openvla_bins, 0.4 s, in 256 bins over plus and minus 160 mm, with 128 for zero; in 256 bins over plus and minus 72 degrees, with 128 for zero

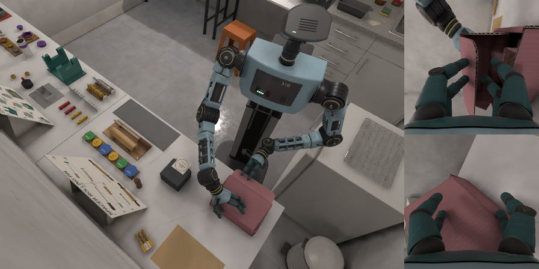R 133 348 1144, 50 77 39, -84 31 45, 100, tips 19 -58 131, 19 58 131, -19 57 132, -19 -58 131. L 206 201 1195, -61 64 -48, -8 55 83, 37, tips 19 41 135, 19 -12 131, -19 -12 131, -19 27 136. Base. Camera 1253, 7 -54 -84

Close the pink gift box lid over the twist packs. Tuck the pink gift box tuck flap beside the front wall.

130 128 129 127 123 127 230 128 128 128 128 128 128 128 128 128 128 128 128 124 136 132 150 143 120 81 128 128 128 128 128 128 128 128 128 128 128 128 128 128 128
